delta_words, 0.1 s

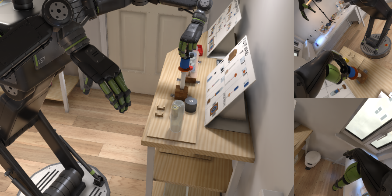R -90 420 580, 0 100 0, 91 0 -42, 96, tips 15 -12 123, 21 106 124, 4 106 125, -13 107 122, -28 104 102. L 191 590 1157, 0 100 -1, 56 0 83, 20, tips 15 -28 124, 25 -62 125, 7 -65 125, -10 -43 56, -22 -42 51. Base. Camera 1623, 2 59 81, 100 -3 0

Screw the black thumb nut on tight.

R right 0 tipaway 0 L right 0 tipaway 1 cw 9 close 14t502466485i496518493m499517492r500501500l500500500 B500500500
